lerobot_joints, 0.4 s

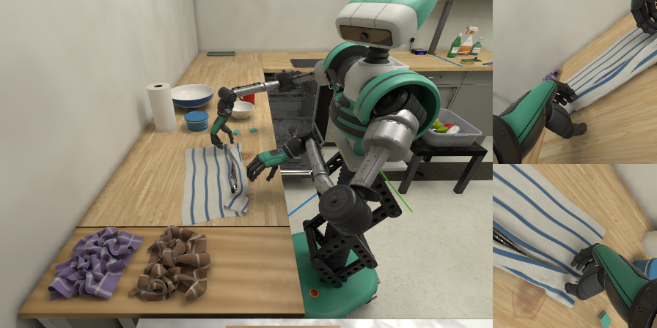R joints 62 40 -65 87 60 -83 34, 513 -171 955, -40 -6 -91, 91 13 -40, 36, tips 15 21 125, 21 73 125, 4 73 125, -13 72 122, -27 76 110. L joints 45 45 -83 138 -8 -99 90, 366 90 969, 31 5 -95, -94 -15 -31, 55, tips 15 -12 125, 21 -82 125, 4 -82 125, -13 -82 121, -28 -85 110. Torso joints 354. Base. Camera 397 856 1557, 2 -82 -57, -100 -2 -1
{"right_j1.pos": 62.0, "right_j2.pos": 39.6, "right_j3.pos": -65.1, "right_j4.pos": 87.2, "right_j5.pos": 59.6, "right_j6.pos": -82.6, "right_j7.pos": 34.0, "right_grip.pos": 38, "right_thumb_x.pos": 15.2, "right_thumb_y.pos": 21.4, "right_thumb_z.pos": 124.6, "right_index_x.pos": 21.2, "right_index_y.pos": 72.6, "right_index_z.pos": 125.4, "right_middle_x.pos": 3.7, "right_middle_y.pos": 72.8, "right_middle_z.pos": 125.4, "right_ring_x.pos": -12.5, "right_ring_y.pos": 71.6, "right_ring_z.pos": 121.7, "right_little_x.pos": -27.4, "right_little_y.pos": 75.7, "right_little_z.pos": 109.8, "left_j1.pos": 44.8, "left_j2.pos": 45.0, "left_j3.pos": -83.5, "left_j4.pos": 137.5, "left_j5.pos": -7.8, "left_j6.pos": -99.2, "left_j7.pos": 90.1, "left_grip.pos": 57, "left_thumb_x.pos": 15.1, "left_thumb_y.pos": -12.1, "left_thumb_z.pos": 124.6, "left_index_x.pos": 21.0, "left_index_y.pos": -82.1, "left_index_z.pos": 125.2, "left_middle_x.pos": 4.2, "left_middle_y.pos": -81.9, "left_middle_z.pos": 125.2, "left_ring_x.pos": -12.8, "left_ring_y.pos": -82.4, "left_ring_z.pos": 121.5, "left_little_x.pos": -27.7, "left_little_y.pos": -85.2, "left_little_z.pos": 109.6, "t1.pos": 353.8, "forward.pos": 0.0, "left.pos": 0.0, "turn_left.pos": 0.0}

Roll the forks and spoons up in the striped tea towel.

{"right_j1.pos": 61.7, "right_j2.pos": 42.9, "right_j3.pos": -63.9, "right_j4.pos": 93.9, "right_j5.pos": 57.0, "right_j6.pos": -80.2, "right_j7.pos": 37.0, "right_grip.pos": 78, "right_thumb_x.pos": 15.2, "right_thumb_y.pos": 1.8, "right_thumb_z.pos": 124.6, "right_index_x.pos": 21.3, "right_index_y.pos": 92.2, "right_index_z.pos": 125.4, "right_middle_x.pos": 3.7, "right_middle_y.pos": 90.8, "right_middle_z.pos": 125.4, "right_ring_x.pos": -12.6, "right_ring_y.pos": 92.7, "right_ring_z.pos": 122.0, "right_little_x.pos": -27.4, "right_little_y.pos": 92.7, "right_little_z.pos": 107.8, "left_j1.pos": 48.2, "left_j2.pos": 46.2, "left_j3.pos": -78.6, "left_j4.pos": 135.9, "left_j5.pos": 4.3, "left_j6.pos": -96.7, "left_j7.pos": 87.5, "left_grip.pos": 78, "left_thumb_x.pos": 15.1, "left_thumb_y.pos": -1.4, "left_thumb_z.pos": 124.5, "left_index_x.pos": 21.0, "left_index_y.pos": -91.9, "left_index_z.pos": 125.2, "left_middle_x.pos": 4.2, "left_middle_y.pos": -91.8, "left_middle_z.pos": 125.2, "left_ring_x.pos": -12.7, "left_ring_y.pos": -92.4, "left_ring_z.pos": 121.4, "left_little_x.pos": -27.2, "left_little_y.pos": -93.6, "left_little_z.pos": 107.3, "t1.pos": 353.4, "forward.pos": 0.0, "left.pos": 0.0, "turn_left.pos": 0.0}
